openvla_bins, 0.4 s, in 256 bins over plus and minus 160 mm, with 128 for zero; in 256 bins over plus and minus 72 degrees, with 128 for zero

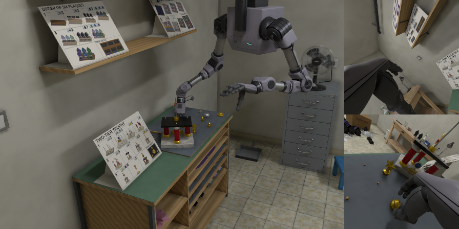R 78 55 2284, 5 92 38, -14 39 -91, 36, tips 15 21 124, 23 72 125, 5 72 125, -11 40 66, -27 38 59. L 288 -64 1559, -59 79 -14, 69 59 43, 96, tips 15 12 123, 26 -105 124, 5 -106 125, -16 -106 122, -40 -102 103. Base. Camera 975, -4 -92 -38

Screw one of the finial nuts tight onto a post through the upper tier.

129 142 134 128 128 128 96 128 128 128 128 128 128 128 128 128 128 128 128 128 128 128 128 128 128 128 128 128 255 128 128 128 128 128 128 128 128 128 128 128 128 128 128 128 128 128 128
